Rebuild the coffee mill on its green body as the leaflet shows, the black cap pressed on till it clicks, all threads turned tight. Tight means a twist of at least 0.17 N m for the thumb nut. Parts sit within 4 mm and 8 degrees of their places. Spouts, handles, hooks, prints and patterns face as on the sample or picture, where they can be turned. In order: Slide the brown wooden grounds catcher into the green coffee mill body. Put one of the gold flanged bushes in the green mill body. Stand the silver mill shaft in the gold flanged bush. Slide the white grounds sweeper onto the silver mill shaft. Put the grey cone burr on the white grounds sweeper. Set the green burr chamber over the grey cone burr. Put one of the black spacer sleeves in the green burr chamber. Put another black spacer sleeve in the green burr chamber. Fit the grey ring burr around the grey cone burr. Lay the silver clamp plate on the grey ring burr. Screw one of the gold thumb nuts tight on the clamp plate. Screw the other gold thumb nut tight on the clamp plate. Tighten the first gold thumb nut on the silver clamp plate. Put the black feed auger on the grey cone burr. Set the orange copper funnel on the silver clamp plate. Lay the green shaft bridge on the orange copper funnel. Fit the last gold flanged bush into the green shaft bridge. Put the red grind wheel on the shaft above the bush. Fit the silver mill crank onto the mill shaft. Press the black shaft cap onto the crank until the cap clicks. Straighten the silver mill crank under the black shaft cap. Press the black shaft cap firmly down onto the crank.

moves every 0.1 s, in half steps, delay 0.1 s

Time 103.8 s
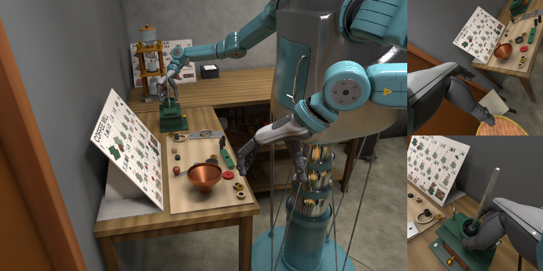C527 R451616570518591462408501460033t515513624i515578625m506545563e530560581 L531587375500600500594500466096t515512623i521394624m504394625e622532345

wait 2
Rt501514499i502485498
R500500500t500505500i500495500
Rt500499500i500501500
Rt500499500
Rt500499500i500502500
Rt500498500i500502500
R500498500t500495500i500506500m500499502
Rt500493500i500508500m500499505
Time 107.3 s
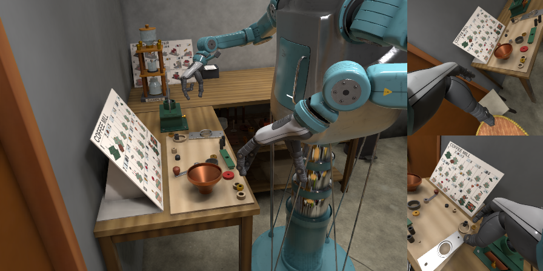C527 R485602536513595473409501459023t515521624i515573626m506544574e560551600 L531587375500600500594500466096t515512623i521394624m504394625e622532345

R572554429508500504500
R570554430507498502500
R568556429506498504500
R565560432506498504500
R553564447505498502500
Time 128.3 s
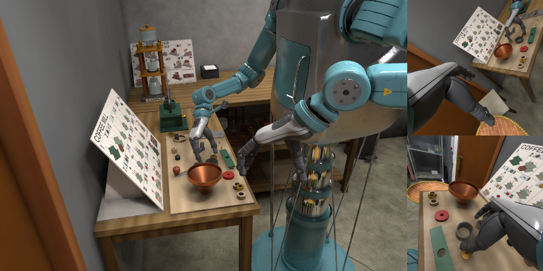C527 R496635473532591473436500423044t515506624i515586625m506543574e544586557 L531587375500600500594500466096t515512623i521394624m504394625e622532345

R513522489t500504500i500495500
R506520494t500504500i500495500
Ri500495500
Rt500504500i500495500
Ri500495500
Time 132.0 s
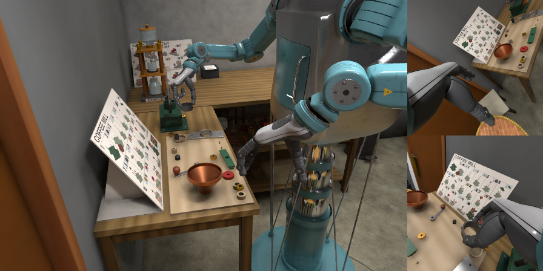C527 R475600520519590462410500456026t515517624i516572625m506544563e548567587 L531587375500600500594500466096t515512623i521394624m504394625e622532345

R462442582500522500500
R462442582500520500500
R462442582500520500500
R462442582500520500500
R464440581500520500500
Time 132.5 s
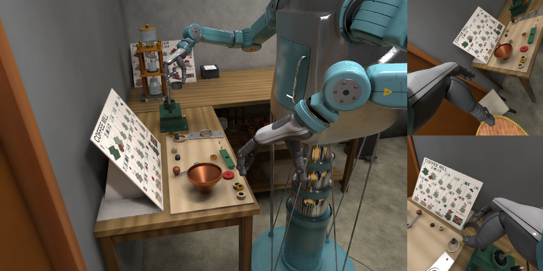C527 R464584542511590458403500474026t515517624i516572625m506544563e548557594 L531587375500600500594500466096t515512623i521394624m504394625e622532345

R464440581500520500500
R462442582500520500500
R460448583500522500500
R460458585500522500500
R470496569502518499500
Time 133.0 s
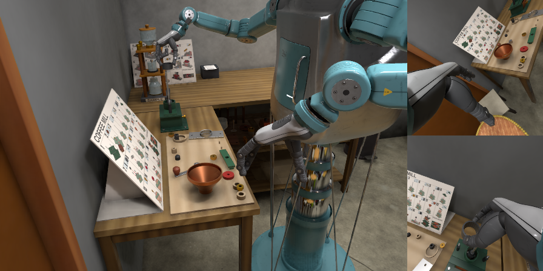C527 R454569564503590456400500493026t515517624i516572625m506544563e545548597 L531587375500600500594500466096t515512623i521394624m504394625e622532345

R484554538
R495596510
R500610500
R500608500
R500608500
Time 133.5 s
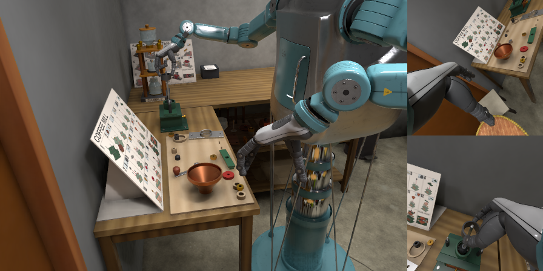C527 R451587571501590457400500499026t515517624i516572625m506544563e545553595 L531587375500600500594500466096t515512623i521394624m504394625e622532345

R502598499
R502582499
R500552500
R499524498
hold
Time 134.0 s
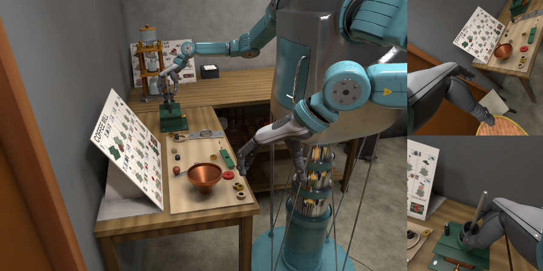C527 R451608571501590457400500499026t515517624i516572625m506544563e546563589 L531587375500600500594500466096t515512623i521394624m504394625e622532345

R500498500500502500500
hold
hold
R502514499503500501500
R502528499
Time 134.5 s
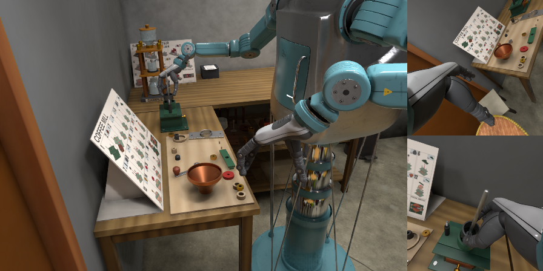C527 R451608571500590457400500500026t515517624i516572625m506544563e546563589 L531587375500600500594500466096t515512623i521394624m504394625e622532345

R502524499
hold
hold
hold
R500506500
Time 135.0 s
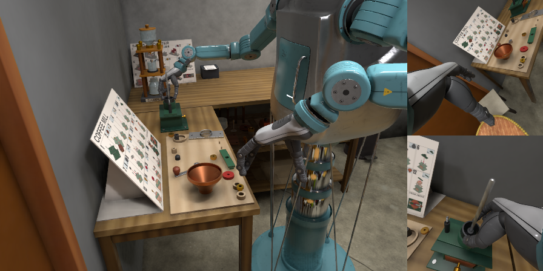C527 R451612571500591458400500500026t515517624i516572625m506544563e547565588 L531587375500600500594500466096t515512623i521394624m504394625e622532345

R500514500
R500512500
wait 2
R500500500t501506499i501493499
Rt500499500i500499500
R500498500i500501500
Rt500499500i500502500
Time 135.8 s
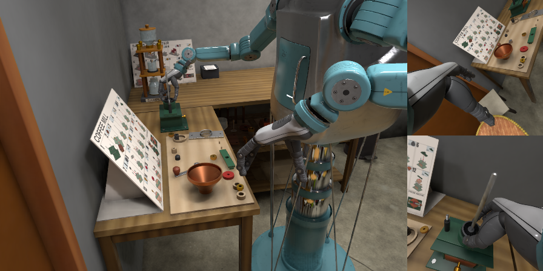C527 R451614571500591458400500500028t515516624i516573626m506544563e546565587 L531587375500600500594500466096t515512623i521394624m504394625e622532345

Rt500499500i500502500
Rt500498500i500503500
Rt500492500i500509500m500499504
R500498500t500488500i500514500m500499507
R500492500t500486500i500516500m500499508
R501484504t500492500m500500506
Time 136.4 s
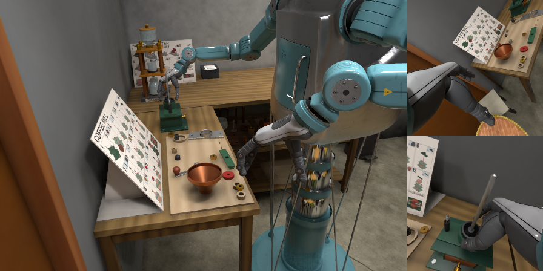C527 R451613571500591458400500500043t515507625i515585626m506543568e546565588 L531587375500600500594500466096t515512623i521394624m504394625e622532345

R501472521m500500504
R506460540500498500500m500501503
R529458556500492500500
R559468557500484500500
R583494536500476500500
